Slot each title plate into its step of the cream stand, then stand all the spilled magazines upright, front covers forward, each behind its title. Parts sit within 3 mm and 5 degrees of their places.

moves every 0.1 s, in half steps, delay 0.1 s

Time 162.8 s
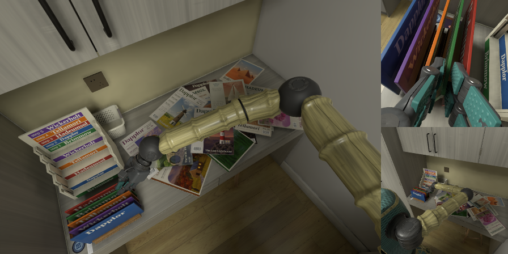C556 R419695310439571465450500587012e568618349

hold
R500498500500500500487
hold
hold
hold
R499496499
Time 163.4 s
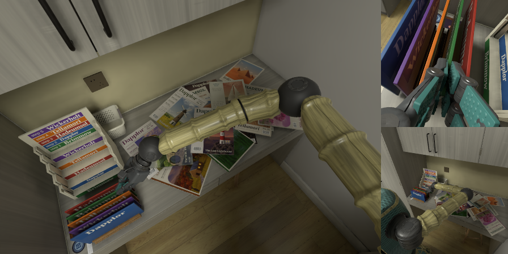C556 R419695310439571465450500587004e568618349

R499480499
R500462500
R500450500
R501446499
R500436500
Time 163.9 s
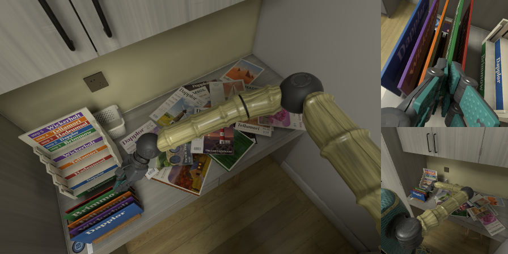C556 R419688310439571465450500587004e568614349

R500426500
R500412500
R500404500
R500402500
R494406506
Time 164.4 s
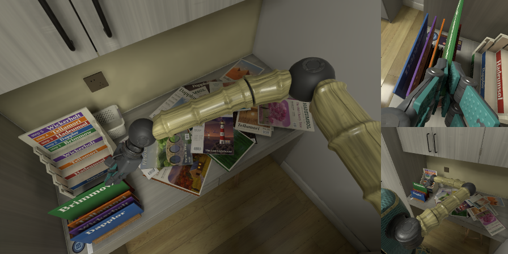C556 R419666310439571465450500587004e570602350

R479430527499500501500
R460460548499500504500
R450494561497498506500
R449512568
R453518564499500504500
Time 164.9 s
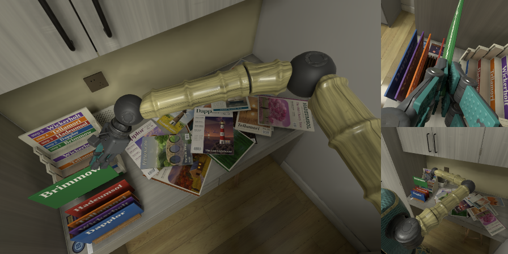C556 R412651319438570463449500586004e567600349

R460518557499500504500
R465518549
R470518547
R477514537
R484510527
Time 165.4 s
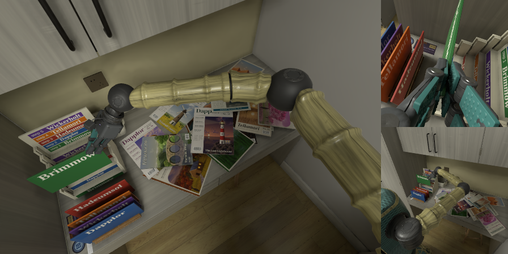C556 R401657335438568462448500586004e556610346

R492504514
hold
hold
hold
hold
